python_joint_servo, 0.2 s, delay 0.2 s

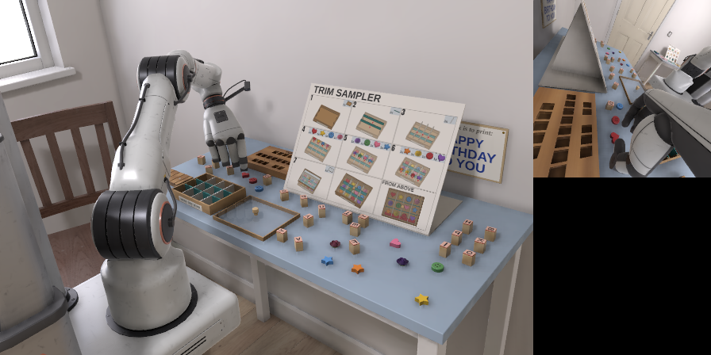R joints -39 55 54 -69 136 114, 585 297 29, 9 -11 -99, -55 -83 4, 16, tips 24 40 155, 24 93 157, 9 62 105, -14 57 94, -30 56 84. Torso joints 418. Base. Camera -289 -693 623, 63 64 -43, 68 -73 -8
arm.servo_j([-0.675, 0.962, 0.945, -1.201, 2.367, 1.992])
arm.gripper.move(0.016)
arm.move_thumb(0.024, 0.040, 0.155)
arm.move_index(0.024, 0.093, 0.157)
arm.move_middle(0.009, 0.062, 0.105)
arm.move_ring(-0.014, 0.057, 0.094)
arm.move_little(-0.030, 0.056, 0.084)
torso.move(0.418)
base.move(0.000, 0.000, 0.000)

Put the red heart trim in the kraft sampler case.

arm.servo_j([-0.678, 0.966, 0.954, -1.190, 2.342, 2.002])
arm.gripper.move(0.015)
arm.move_thumb(0.024, 0.040, 0.154)
arm.move_ring(-0.014, 0.057, 0.093)
